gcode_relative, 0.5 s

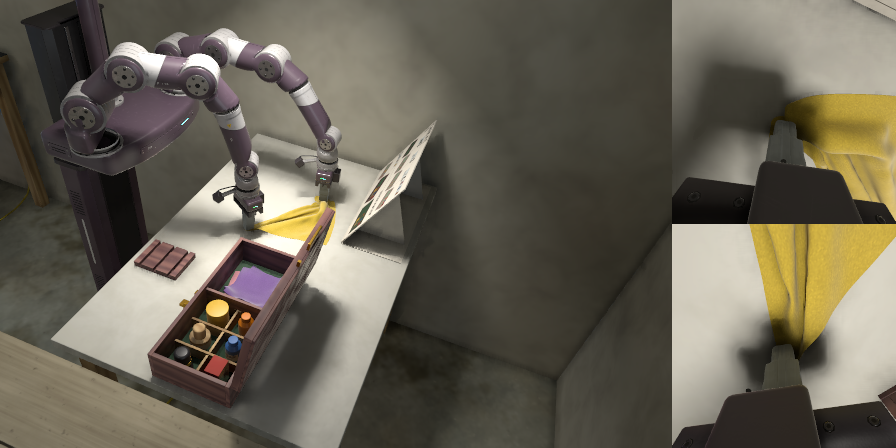R 416 -27 13, 2 0 -100, 83 -55 1, 0. L 568 210 15, 2 0 -100, 17 -99 0, 0. Base. Camera 972 -1059 1060, -20 73 -66, 93 35 11

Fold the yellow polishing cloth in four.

T1 G91 G1 X0.0 Y0.0 Z0.0 A0.0 B0.0 C0.0 S0.9
T2 G91 G1 X-0.5 Y-0.1 Z18.3 A-0.1 B-0.1 C-2.5 S3.3
